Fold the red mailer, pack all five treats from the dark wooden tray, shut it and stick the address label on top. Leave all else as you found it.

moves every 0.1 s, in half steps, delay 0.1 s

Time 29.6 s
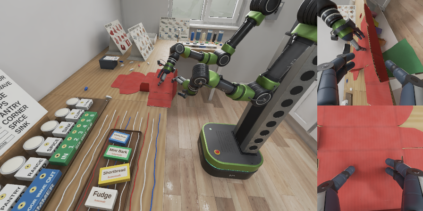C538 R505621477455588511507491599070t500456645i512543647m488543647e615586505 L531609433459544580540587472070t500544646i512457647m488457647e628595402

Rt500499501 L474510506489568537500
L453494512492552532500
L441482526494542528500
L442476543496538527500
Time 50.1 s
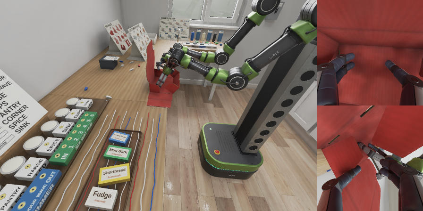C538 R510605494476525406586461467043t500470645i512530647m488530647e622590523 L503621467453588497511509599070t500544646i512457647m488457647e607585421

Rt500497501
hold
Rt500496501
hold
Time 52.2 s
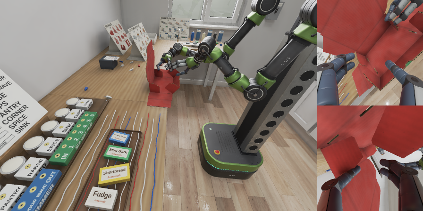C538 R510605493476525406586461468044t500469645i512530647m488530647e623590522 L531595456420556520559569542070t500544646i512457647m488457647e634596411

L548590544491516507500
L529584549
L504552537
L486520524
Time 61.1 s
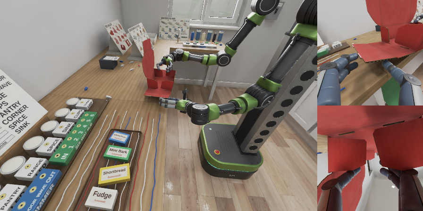C538 R511607493473519406596495471044t500469645i512530646m488530646e627592522 L512615408419516556558533574055t500537646i512465647m488465647e627594395

hold
hold
hold
R502502496504506502500 L502506493500492500500
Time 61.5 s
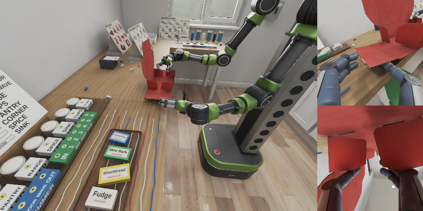C538 R511607493473519406596495471044t500469645i512530646m488530646e627592522 L512615407420517557559537572055t500537646i512465647m488465647e626594395

R502502493508510504500 L503514485499484498500
R504502489511514507500 L504522479499478498500
R503502488512514508500 L504522476499476498500
R504504489 L505518483499480498500
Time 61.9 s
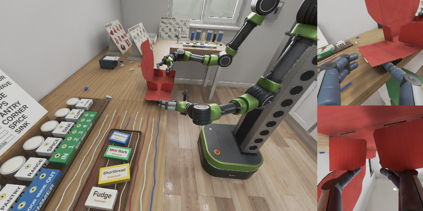C538 R511607492468522408594498467044t500469645i512530646m488530646e630593521 L512617405416518551554537576055t500537646i512465647m488465647e629595395

R502508493505508503500
R503510498
R503512498 L502500499
R503514498 Lt500499500
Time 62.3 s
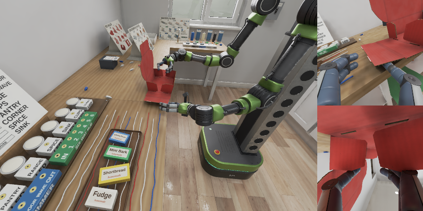C538 R511607491464525410593501463044t500469645i512529646m488530646e632593520 L512619403413519545549537579055t500537646i512465647m488465647e632595397

R503516498 Lt500499499
hold
hold
hold
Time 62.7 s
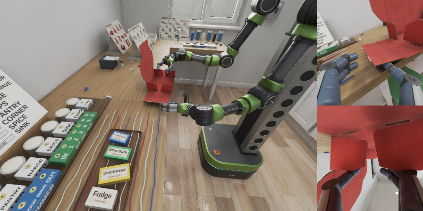C538 R510607491464525410593501463043t500469645i512528646m488530646e632593520 L512619403412519545548537579054t500536645i512465647m488465647e632595397

L497482510501518502500
L495466519504532502500
L490456529515542493500
L489456534528540480500t500500501
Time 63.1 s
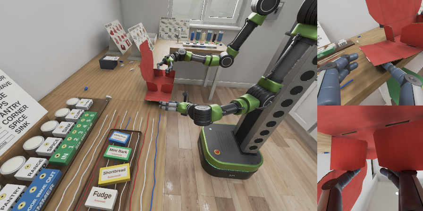C538 R510607492464525410593501463043t500469645i512528646m488530646e632593520 L512616404417518552555537575054t500536645i512465647m488465647e629595395

L490462539539532466500
L491468540545522454500t500501501
L495476542546510446500
L498480542544502440500
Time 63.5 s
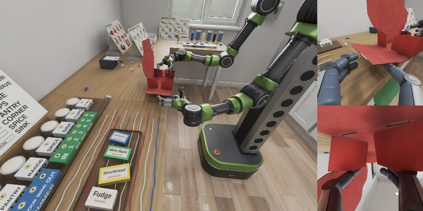C538 R510608491464525410593501463042t500470645i512529646m488530646e632594520 L510610411431519569571507570054t500536646i512465647m488465647e616590391

L502484544541498436500
L504486543539496436500t500501500
L504490530528496452500
L505494519t500501500
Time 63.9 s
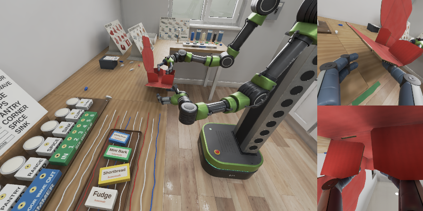C538 R511609491463525410593502463043t500469645i512529646m488530646e633594519 L510609417436526573568473569054t500536646i512465647m488465647e615590392

hold
Rt500499500i500501500
hold
Ri500502500
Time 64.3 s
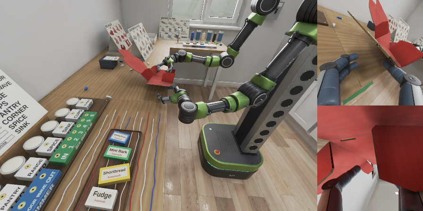C538 R511609491463524410593501463043t500469645i512530646m488530646e633594519 L511608418438527574564464568055t500537646i512465647m488465647e616590392

L500500500
L504506499500498500500
L508514497500496500500
L513522494
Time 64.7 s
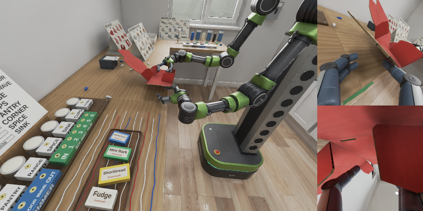C538 R511609491463524410593501463045t500469645i512531646m488530646e633594519 L511609418437527573564464568055t500537646i512465647m488465647e616590393

L515524493500494500500
L516526495
Ri500499500 L515526496500494500500
L510518497
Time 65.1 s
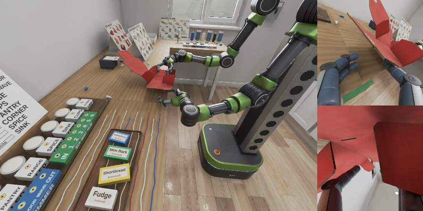C538 R511609491463524410593501462045t500469645i512531646m488530646e633594519 L513613417436527572562464570055t500537646i512465647m488465647e619591393

hold
hold
L503500500t500501500
Ri500500501 Lt500501500
Lt500501499
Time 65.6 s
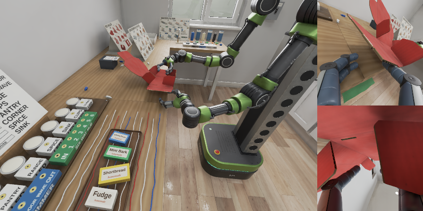C538 R511609491463524410593501462044t500469645i512531647m488530646e633594519 L513615417435527571561464570055t500537646i512465647m488465647e620592393

Lt500500499
Ri500499500 L508500501
L511502501500498500500
L516502500500496500500
L518502501500494500500
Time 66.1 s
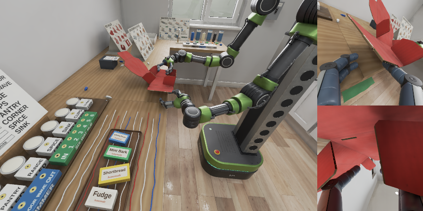C538 R511609491463524410593501462044t500469645i512530647m488530646e633594519 L514615417434527570561464571055t500537645i512465647m488465647e620592393

L518502501500494500500
Ri500500499 L518504501500494500500t500500501
L518504501500494500500
L517502499497494502500
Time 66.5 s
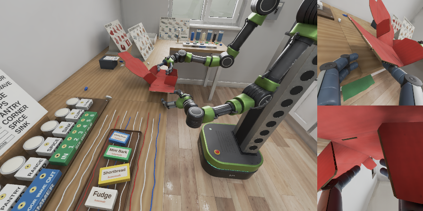C538 R511609491463524410593501463044t500469645i512530647m488530646e633594519 L517616417432527568559464572055t500537645i512465647m488465647e624593395

R502498499 L511496491485498517500
R502498496 L505492481472500535500
R502498493 L499484470460504550500
R501500492 L495482465454504554500
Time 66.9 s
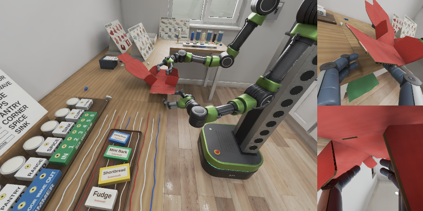C538 R511609491463524410593501463044t500469645i512530646m488530646e633594519 L518615415429526565561476576055t500537646i512465647m488465647e627594396

R501500492 L494480464451506557500
R501500492 L494484464451504557500
R501498492 L499496463451498551500
R502498493 L504510463454486542500
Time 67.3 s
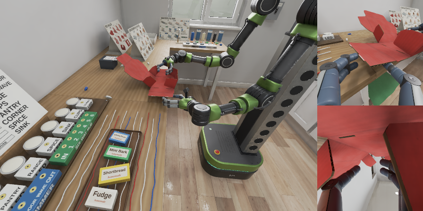C538 R510609489463524410593501463044t500469645i512530646m488530646e633594519 L517613409423520561564514576055t500537646i512465647m488465647e628594395

R502498493 L509526467466468527500
R502498493 L515534470477452513500
R502498493 L520538477492440503500
R501498492 L522540483505434496500
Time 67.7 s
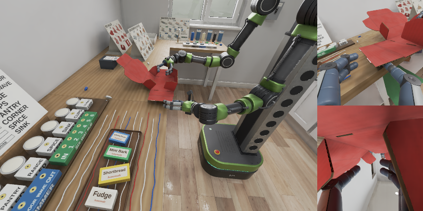C538 R510609488463524410593501463044t500469645i512530646m488530646e633594519 L518617403411518541545537582055t500537646i512465647m488465647e640597400

R501498492 L523540487518430491500
R501498492 L524540491527432489500
R501498492 L522538495534432488500
R501498492 L523536497537436489500
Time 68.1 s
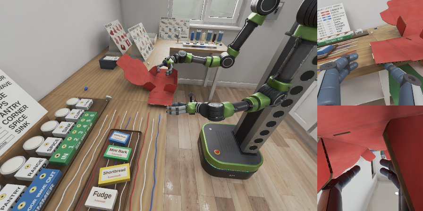C538 R510609487463524410593501463044t500469645i512530646m488530646e633594518 L520623401403520513518528594055t500537646i512465647m488465647e651598404

L519526498527452492500
L513516497516472495500
hold
hold
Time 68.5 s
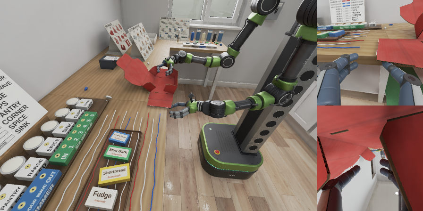C538 R510609486463524410593501463044t500469645i512530646m488530646e633594518 L522627400403524492496514599055t500537646i512465647m488465647e660597407

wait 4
R503498500
R504496499
hold
hold
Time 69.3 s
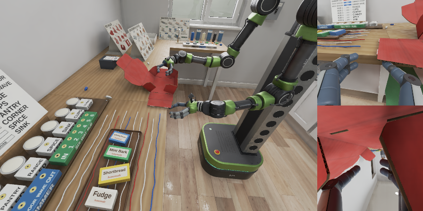C538 R510609486463524410593501462044t500469645i512530646m488530646e633594518 L522627400403524491495514599055t500537646i512465647m488465647e660597407

hold
hold
R500482497
R498464494
R494444492
